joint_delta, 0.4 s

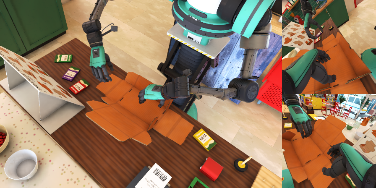R joints 35 65 -42 107 93 -53 -1, 447 -187 1000, -20 36 -91, 84 54 2, 50, tips 15 15 124, 21 80 125, 4 80 125, -12 80 121, -28 82 109. L joints 31 25 -31 103 65 -87 -40, 425 48 976, -3 -1 -100, -13 99 -1, 57, tips 15 -11 124, 21 -83 126, 4 -83 125, -12 -84 121, -28 -86 109. Torso joints 360. Base. Camera 913 310 1750, -50 -34 -80, -63 78 6

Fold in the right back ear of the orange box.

R426518525428549616572497t500501500i500498501m500497500r500498500l500499500 L503483455398502534358501t500501501i500500500m500500500r500500500 B500500500
